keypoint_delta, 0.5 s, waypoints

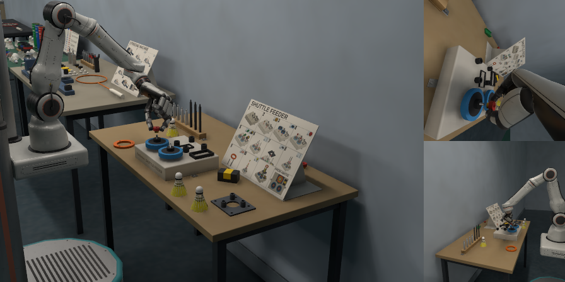R -232 721 2136, -10 76 -64, 99 0 -15, 12, tips 21 43 176, 22 89 178, 9 64 89, -14 61 80, -31 60 72. Base. Camera 875, 0 35 94, 100 0 0

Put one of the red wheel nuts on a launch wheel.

R501503499511500500486500504t500506499i501493498m500500500r500500500l501500500 B500500500
